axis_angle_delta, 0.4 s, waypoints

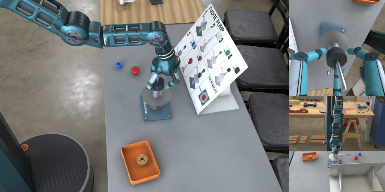R 586 -189 961, -19 12 -97, -83 52 23, 66, tips 0 -41 152, 36 21 152, -36 21 153. Base. Camera 231 -889 1817, 25 59 -77, 93 -37 2

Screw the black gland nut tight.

position: 0.0 0.0 -0.2; rotation: 0.35 -0.06 -0.93 0.3; gripper: 6.6; thumb: 0.0 0.0 0.0; index: 0.0 0.0 0.0; middle: 0.0 0.0 0.0
base: 0.0 0.0 0.0
